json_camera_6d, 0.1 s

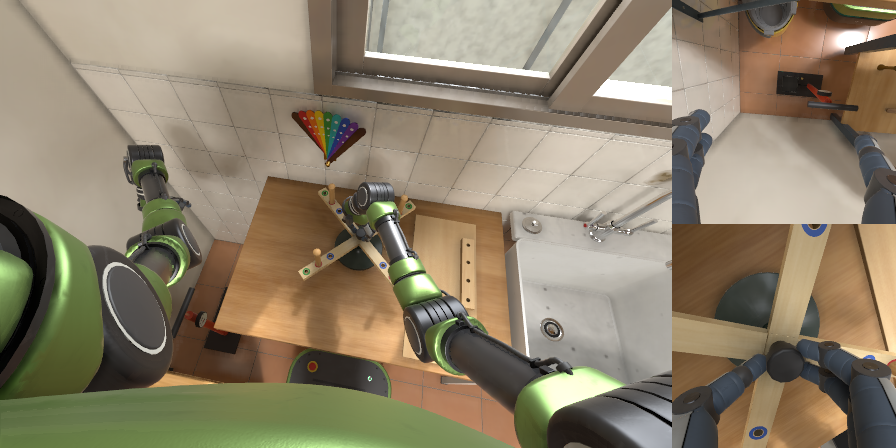R 79 28 981, 16 57 81, 80 41 -44, 26, tips 0 -23 145, 12 20 146, -12 20 146. L -505 -2 954, 0 47 88, -19 87 -46, 126, tips 0 75 145, 12 -74 147, -12 -74 147. Camera 1002, 0 -47 -88
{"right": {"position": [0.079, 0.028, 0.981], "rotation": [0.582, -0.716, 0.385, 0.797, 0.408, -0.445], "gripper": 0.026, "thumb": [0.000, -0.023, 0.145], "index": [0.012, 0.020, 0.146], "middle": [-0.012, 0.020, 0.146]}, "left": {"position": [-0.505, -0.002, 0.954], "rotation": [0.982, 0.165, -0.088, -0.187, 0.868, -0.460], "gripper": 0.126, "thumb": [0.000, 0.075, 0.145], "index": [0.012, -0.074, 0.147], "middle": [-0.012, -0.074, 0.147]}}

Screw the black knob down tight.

{"right": {"position": [0.079, 0.027, 0.982], "rotation": [0.879, -0.420, 0.224, 0.468, 0.677, -0.568], "gripper": 0.011, "thumb": [0.000, -0.011, 0.142], "index": [0.012, 0.013, 0.144], "middle": [-0.012, 0.013, 0.144]}, "left": {"position": [-0.505, -0.002, 0.954], "rotation": [0.983, 0.165, -0.087, -0.186, 0.869, -0.459], "gripper": 0.126, "thumb": [0.000, 0.075, 0.145], "index": [0.012, -0.074, 0.147], "middle": [-0.012, -0.074, 0.147]}}
